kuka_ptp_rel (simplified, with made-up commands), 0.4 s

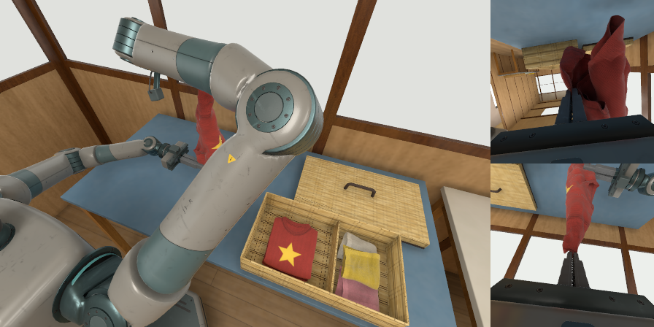R joints 142 30 -102 112 -92 80 81, 616 -106 1339, 77 0 -64, 0 100 -1, 3. L joints 56 32 -68 102 128 -31 -64, 577 -96 990, 0 -100 -10, 100 0 0, 3. Torso joints 668. Base. Camera 64 -476 1658, 64 26 -72, 38 -93 1

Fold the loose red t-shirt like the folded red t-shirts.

R: PTP_REL {A1 0.51, A2 2.83, A3 0.18, A4 -0.21, A5 0.58, A6 0.36, A7 -3.13}
R: GRIP(3.1)
L: PTP_REL {A1 12.03, A2 7.49, A3 -5.10, A4 4.21, A5 -1.02, A6 -3.55, A7 10.54}
L: GRIP(5.0)
